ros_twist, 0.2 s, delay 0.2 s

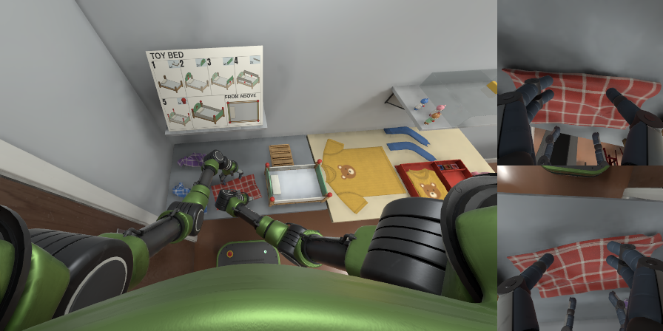R 389 29 35, 19 7 -98, -17 99 3, 79, tips 0 -49 146, 12 47 147, -12 47 147. L 524 69 41, -14 0 -99, 26 -96 -3, 79, tips 0 48 145, 12 -48 147, -12 -47 147. Base. Camera 98 -3 1004, 47 -3 -88, -6 -100 0

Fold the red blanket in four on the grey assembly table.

right_twist: {linear: {x: -0.001, y: 0.002, z: 0.000}, angular: {x: 0.00, y: 0.00, z: 0.00}}
right_gripper: {position: 0.079}
right_thumb: {thumb_x: 0.000, thumb_y: 0.000, thumb_z: 0.000}
right_index: {index_x: 0.000, index_y: 0.000, index_z: 0.000}
right_middle: {middle_x: 0.000, middle_y: 0.000, middle_z: 0.000}
left_twist: {linear: {x: 0.000, y: 0.000, z: 0.000}, angular: {x: 0.00, y: 0.00, z: 0.00}}
left_gripper: {position: 0.079}
left_thumb: {thumb_x: 0.000, thumb_y: 0.000, thumb_z: 0.000}
left_index: {index_x: 0.000, index_y: 0.000, index_z: 0.000}
left_middle: {middle_x: 0.000, middle_y: 0.000, middle_z: 0.000}
cmd_vel: {linear: {x: 0.000, y: 0.000}, angular: {z: 0.00}}
